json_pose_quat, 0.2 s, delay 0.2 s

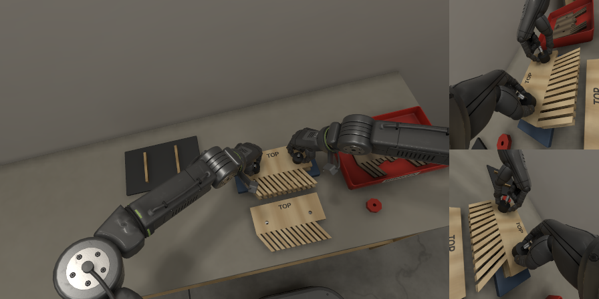R 556 -63 82, -9 9 -99, 75 66 -1, 11, tips 12 23 104, 12 56 105, 5 38 53, -9 36 47, -18 35 43. L 556 58 82, -8 -9 -99, -75 67 0, 12, tips 13 -22 104, 13 -56 105, 6 -38 53, -9 -35 47, -18 -35 43. Base. Camera 268 114 814, 44 2 -90, -19 -97 -11
{"right": {"position": [0.556, -0.063, 0.082], "rotation": [0.058, -0.409, -0.910, -0.023], "gripper": 0.011, "thumb": [0.012, 0.023, 0.104], "index": [0.012, 0.056, 0.105], "middle": [0.005, 0.038, 0.053], "ring": [-0.009, 0.036, 0.047], "little": [-0.018, 0.035, 0.043]}, "left": {"position": [0.556, 0.058, 0.082], "rotation": [0.056, 0.408, -0.911, 0.025], "gripper": 0.012, "thumb": [0.013, -0.022, 0.104], "index": [0.013, -0.056, 0.105], "middle": [0.006, -0.038, 0.053], "ring": [-0.009, -0.035, 0.047], "little": [-0.018, -0.035, 0.043]}, "base": [0.000, 0.000, 0.000]}

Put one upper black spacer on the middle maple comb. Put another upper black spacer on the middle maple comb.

{"right": {"position": [0.556, -0.062, 0.078], "rotation": [0.057, -0.409, -0.910, -0.023], "gripper": 0.000, "thumb": [0.013, 0.036, 0.100], "index": [0.014, 0.043, 0.101], "middle": [0.005, 0.037, 0.053]}, "left": {"position": [0.556, 0.058, 0.078], "gripper": 0.000, "thumb": [0.014, -0.035, 0.100], "index": [0.015, -0.043, 0.101], "middle": [0.006, -0.037, 0.053]}}
